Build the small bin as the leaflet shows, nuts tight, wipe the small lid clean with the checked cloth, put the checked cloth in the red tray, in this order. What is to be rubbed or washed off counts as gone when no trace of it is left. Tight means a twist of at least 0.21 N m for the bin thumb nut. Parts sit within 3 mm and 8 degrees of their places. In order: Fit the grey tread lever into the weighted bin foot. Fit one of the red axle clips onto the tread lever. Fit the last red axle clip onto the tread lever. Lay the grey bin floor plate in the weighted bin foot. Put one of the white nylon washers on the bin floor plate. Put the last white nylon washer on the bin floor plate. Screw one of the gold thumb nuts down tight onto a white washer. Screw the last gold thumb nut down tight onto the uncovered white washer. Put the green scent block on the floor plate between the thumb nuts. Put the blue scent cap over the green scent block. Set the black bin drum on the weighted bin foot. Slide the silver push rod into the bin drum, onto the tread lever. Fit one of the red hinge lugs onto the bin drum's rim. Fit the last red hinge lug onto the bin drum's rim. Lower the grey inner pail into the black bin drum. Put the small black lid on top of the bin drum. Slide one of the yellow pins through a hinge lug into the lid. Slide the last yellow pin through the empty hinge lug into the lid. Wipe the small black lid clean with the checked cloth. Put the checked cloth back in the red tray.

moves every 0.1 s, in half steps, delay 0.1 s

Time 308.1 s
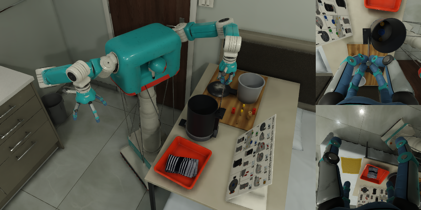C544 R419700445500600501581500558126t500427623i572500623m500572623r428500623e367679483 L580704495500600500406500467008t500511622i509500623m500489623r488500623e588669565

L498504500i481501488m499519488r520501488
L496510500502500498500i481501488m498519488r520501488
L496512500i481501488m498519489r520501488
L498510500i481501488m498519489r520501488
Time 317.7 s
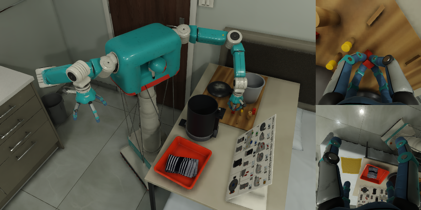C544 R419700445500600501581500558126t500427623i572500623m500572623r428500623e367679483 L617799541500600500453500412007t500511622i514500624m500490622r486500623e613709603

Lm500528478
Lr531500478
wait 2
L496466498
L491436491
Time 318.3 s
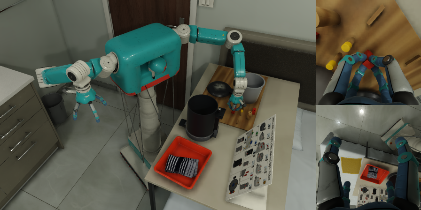C544 R419700445500600501581500558126t500427623i572500623m500572623r428500623e367679483 L617798541500600500453500412006t500510622i513500624m500490622r486500623e613709603

L482418476
L468414461
L461412451500498500500
L461414449
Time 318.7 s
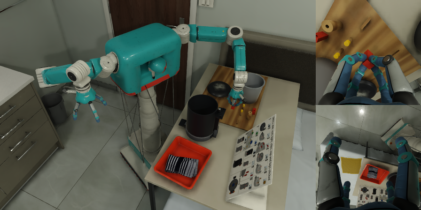C544 R419700445500600501581500558126t500427623i572500623m500572623r428500623e367679483 L612781534501600500453500412006t500510622i513500624m500490622r487500623e613702602

L459414450
L459416452
L459416450500498500500
L459418448e481464454
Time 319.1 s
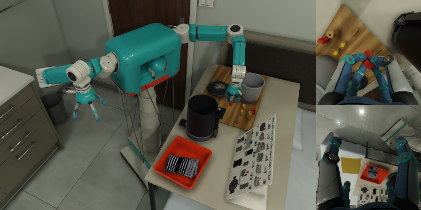C544 R419700445500600501581500558126t500427623i572500623m500572623r428500623e367679483 L603763523501600500454500411006t500510622i513500624m500490622r487500623e611695594

L459418446e477464448
L457422446500498500500e473466446
L452426442
L452436442500498500500
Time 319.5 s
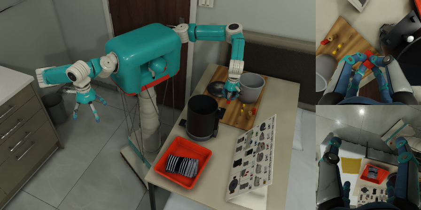C544 R419700445500600501581500558126t500427623i572500623m500572623r428500623e367679483 L594746511501600500455500411006t500510622i513500624m500490622r487500623e606687583

L461474451
L473514466500498500500
L486520483
hold
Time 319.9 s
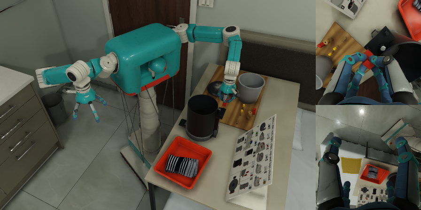C544 R419700445500600501581500558126t500427623i572500623m500572623r428500623e367679483 L587743501501600500456501410006t500510622i513500624m500490622r487500623e600685572

hold
hold
L500508502
L500516502502502498500
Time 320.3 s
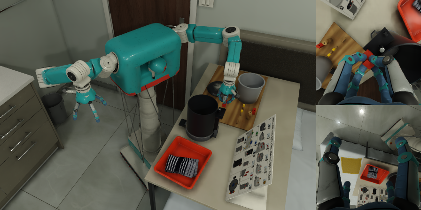C544 R419700445500600501581500558126t500427623i572500623m500572623r428500623e368679483 L587744501501600500456500410006t500510622i513500624m500490622r487500623e600686572

L500512502
hold
hold
hold
L506498503495498513500
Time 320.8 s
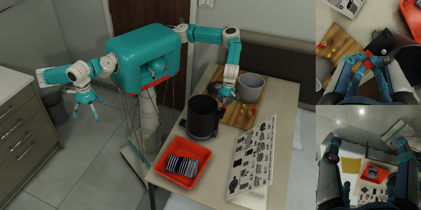C544 R419700445500600501581500558126t500427623i572500623m500572623r428500623e368679483 L587746501502600501456501410006t500510622i513500624m500490622r487500623e600687571

L511500507492496521500
L511502507494498517500
L502502502
L498500500
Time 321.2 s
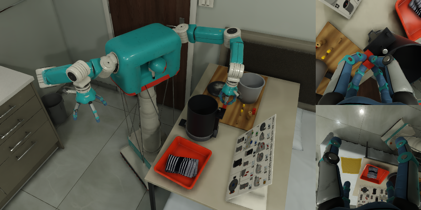C544 R419700445500600501581500558126t500427623i572500623m500572623r428500623e368679483 L589747502491600497457493410006t500510622i513500624m500490622r487500623e602689575

L498500500
L498500502
L496500500
L494498499
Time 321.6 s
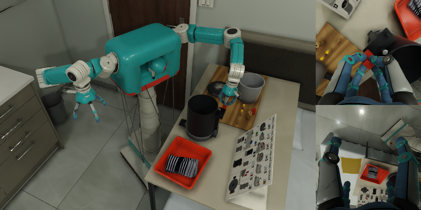C544 R419700445500600501581500558126t500427623i572500623m500572623r428500623e368679483 L588747502491600497457493410006t500510622i513500624m500490622r487500623e602690575

L492496499
L492496499501500494500
L492498499505500487500
L492498499505500485500
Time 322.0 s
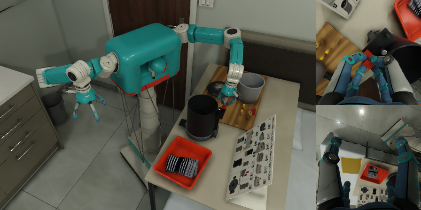C544 R419700445500600501581500558126t500427623i572500623m500572623r428500623e368679483 L587748501493600497457494410006t500510622i513500624m500490622r487500623e602689574

L496498500505500485500
hold
Lt500481487i467499475r531499478
hold
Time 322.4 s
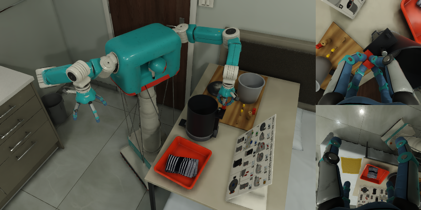C544 R419700445500600501581500558126t500427623i572500623m500572623r428500623e368679483 L587748501502600501457502410006t500510622i513500624m500490622r487500623e600688571

hold
hold
L498498502
L498500502
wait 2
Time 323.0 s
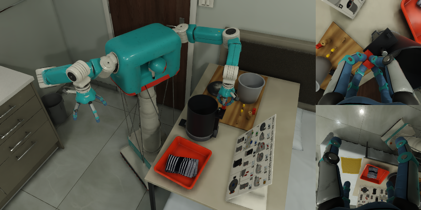C544 R419700445500600501581500558126t500427623i572500623m500572623r428500623e368679483 L587748501502600501457501410006t500510622i513500624m500490622r486500623e600688571

hold
L498500502
L496504502
L496506502
L496504502
L496504502
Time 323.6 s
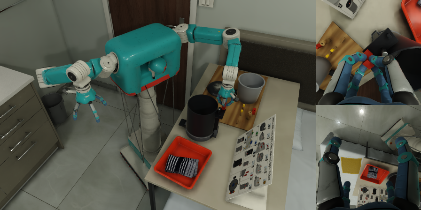C544 R419700445500600501581500558126t500427623i572500623m500572623r428500623e368679483 L586749501502600501457501410006t500510622i513500624m500490622r487500623e600688571

L496504502
L496504502
hold
hold
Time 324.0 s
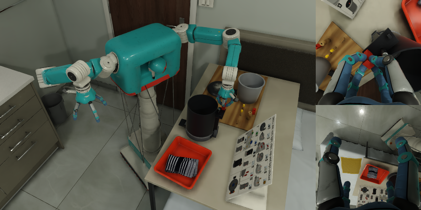C544 R419700445500600501581500558126t500427623i572500623m500572623r428500623e368679483 L586750501502600500457501410006t500510622i513500624m500490622r487500623e600689571

hold
L500498500
L502496500t500486491i474499483m500522485r524499485
Lt500495497i490500495m500508496r509500496
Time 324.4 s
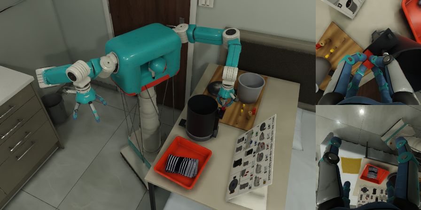C544 R419700445500600501581500558126t500427623i572500623m500572623r428500623e368679483 L587750501502600501457502410006t500510622i513500624m500490622r486500623e600689571

Lt500501500i501500500m500499500r499500500
Lt500502500i502500500m500498500r498500500
Lt500503500i503500500m500497500r497500500
Lt500504500i504500500m500497500r497500500
Lt500510500i509500499m500488499r490500499
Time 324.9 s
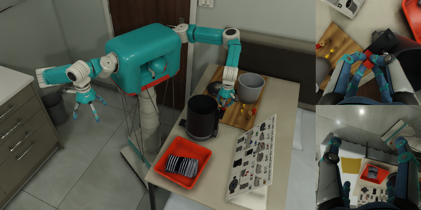C544 R419700445500600501581500558126t500427623i572500623m500572623r428500623e368679483 L587750501502600501457501410012t500513622i516500624m500488623r484500623e600689571

L500496502i507500499m500489500r492500499
Lm500492501r495500500
Lt500503501m500496501
L498494502
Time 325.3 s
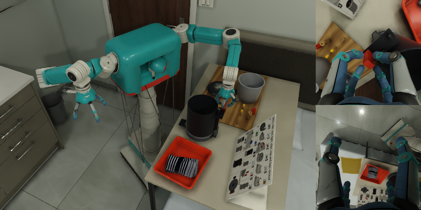C544 R419700445500600501581500558126t500427623i572500623m500572623r428500623e368679483 L587750501502600501457501410031t500522622i523500623m500478622r476500623e600689571

L498482500
L500470500
L500464502
L498466502
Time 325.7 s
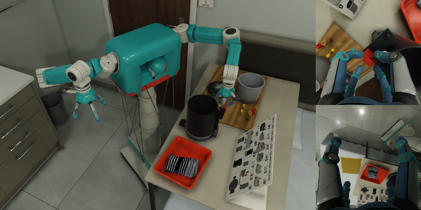C544 R419700445500600501581500558126t500427623i572500623m500572623r428500623e368679483 L587747501502600501457501410034t500523623i524500623m500476623r476500623e600687571

L498478502
L500490502
hold
hold
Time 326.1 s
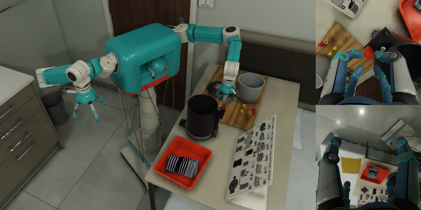C544 R419700445500600501581500558126t500427623i572500623m500572623r428500623e368679483 L587742501502600501457501410034t500523623i524500623m500476623r476500623e599685572

L513478509t500497499i497500499m500503499r503500499
L532464519500498500500t500493497i492500497m500508497r508500497
L555484533500496500500t500498499i498500499m500502499r503500499
L573520545500496500500t500502501i501500501m500499501r499500501
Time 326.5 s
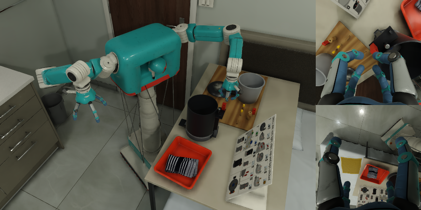C544 R419700445500600501581500558126t500427623i572500623m500572623r428500623e368679483 L592738504502600501458501409025t500519622i520500621m500480622r480500622e600683574

L579542547500496500500
L577548545500496500500t500502501e524518546
L572552543500496500500
L570554543
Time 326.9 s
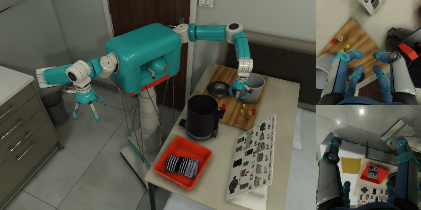C544 R419700445500600501581500558126t500427623i572500623m500572623r428500623e368679483 L608747514502600501461501408031t500522623i522500623m500478623r478500623e606687584

L570558541498498500500
L570560541498498500500
L570560541500498500500
L568560542500496500500
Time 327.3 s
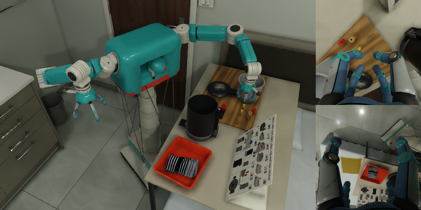C544 R419700445500600501581500558126t500427623i572500623m500572623r428500623e368679483 L624761523501600500462501407031t500522623i522500623m500478623r478500623e610693592

L568560542
L566560540500498500500
L566562540500498500500
L564564538500496500500
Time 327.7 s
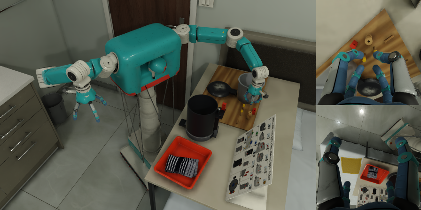C544 R419700445500600501581500558126t500427623i572500623m500572623r428500623e368679483 L639774532501600501464501407031t500522623i522500623m500478623r478500623e612701595

L553558533
L541550524498498500500
L521528514
L507506505500498498500
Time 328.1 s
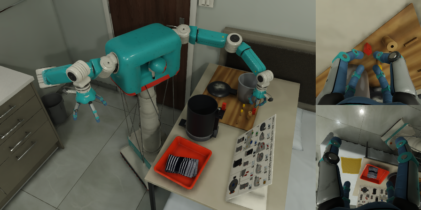C544 R419700445500600501581500558126t500427623i572500623m500572623r428500623e368679483 L650787538500600500466500406031t500522623i522500623m500478623r478500623e611710595

hold
hold
hold
hold
L498516500
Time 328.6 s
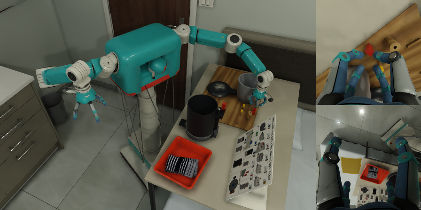C544 R419700445500600501581500558126t500427623i572500623m500572623r428500623e368679483 L650787538501600500467501406031t500522623i522500623m500478623r478500623e611710595

L496534498498502502500
L496540500
L498536500
L498530500
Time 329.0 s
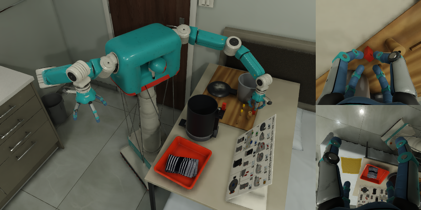C544 R419700445500600501581500558126t500427623i572500623m500572623r428500623e368679483 L649794538500600500466500406031t500522623i522500623m500478623r478500623e610714593

L500522502
L500510502
hold
L498496500
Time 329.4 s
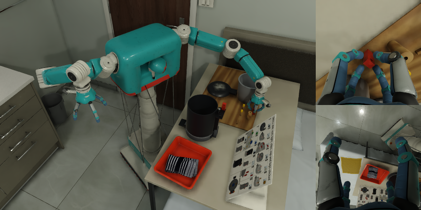C544 R419700445500600501581500558126t500427623i572500623m500572623r428500623e368679483 L650799538500600500466500406031t500522623i522500623m500478623r478500623e609718591

Lt500495500i495500500m500505500r505500500
hold
Lt500495500i495500500m500505500r505500500
Lt500495500i495500500m500505500r505500500
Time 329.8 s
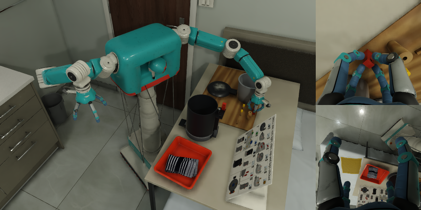C544 R419700445500600501581500558126t500427623i572500623m500572623r428500623e368679483 L649799538500600500466500406023t500518623i519500623m500482623r481500623e609718591

Lt500495500i495500500m500505500r505500500
Lt500495500i495500500m500505500r506500500
Lt500495500i499500500m500506500r501500500
Lt500495500m500506500
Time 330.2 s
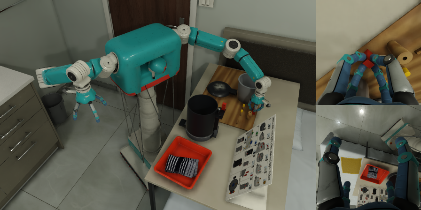C544 R419700445500600501581500558126t500427623i572500623m500572623r428500623e368679483 L649798538500600500466500406013t500513623i515500624m500487623r485500624e609718591

Lt500500499m500506500
Lt500494497i491500496m500507496r510500496
Lt500486491i479500488m500519487r522500488
Lt500478486i470500480m500527478r531500479
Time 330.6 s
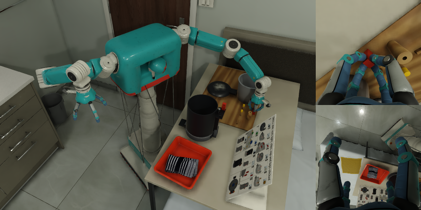C544 R419700445500600501581500558126t500427623i572500623m500572623r428500623e368679483 L649798538500600500466500406009t500512624i515500623m500490624r485500624e609718591

Lt500477485i469500478m500529477r532500477
Lt500478485
hold
Lt500479486
hold
L498480500
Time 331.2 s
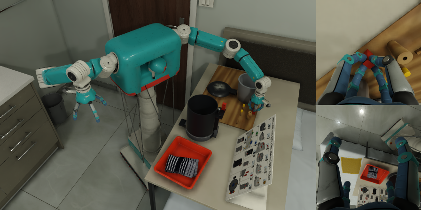C544 R419700445500600501581500558126t500427623i572500623m500572623r428500623e368679483 L649799538500600500466500406006t500510623i514500623m500491623r487500623e609718591

L498446498
L487418491500502500500
L468406479
L451408467500502500500
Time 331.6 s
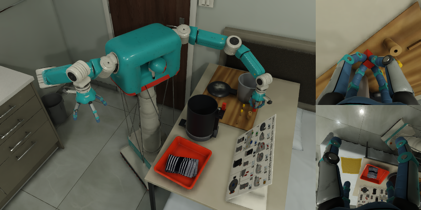C544 R419700445500600501581500558126t500427623i572500623m500572623r428500623e368679483 L648789537500600500465499406006t500510623i514500623m500491623r487500623e611712594

L442412459502502500500e499444494
L438416458502502500500
L435418456500502500500
L433422454500502500500
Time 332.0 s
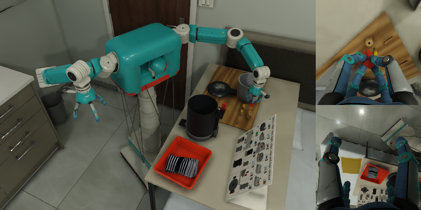C544 R419700445500600501581500558126t500427623i572500623m500572623r428500623e367679483 L636770528500600500464500407006t500510623i514500623m500491623r487500623e611699594

L431424450500504502500
L429426451
L427428451500502500500
L427430449500502500500
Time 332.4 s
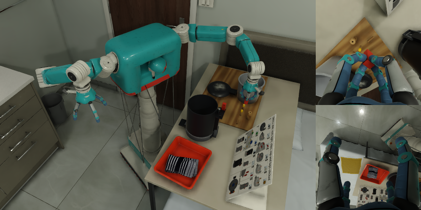C544 R419700445500600501581500558126t500427623i572500623m500572623r428500623e367679483 L622754518500600500462500407006t500510623i514500623m500491623r487500623e609692588

L427432449
L425436447500502500500
L423440447
L418444446500504500500
